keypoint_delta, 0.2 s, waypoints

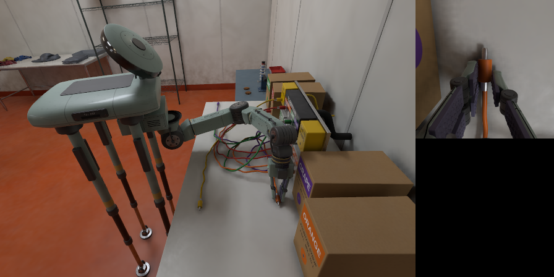R 219 660 557, -3 98 -20, -99 0 12, 16. Base. Camera 682, -4 56 83, 100 8 0

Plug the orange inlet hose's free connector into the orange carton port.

R496479499484499503515499499 B500500500
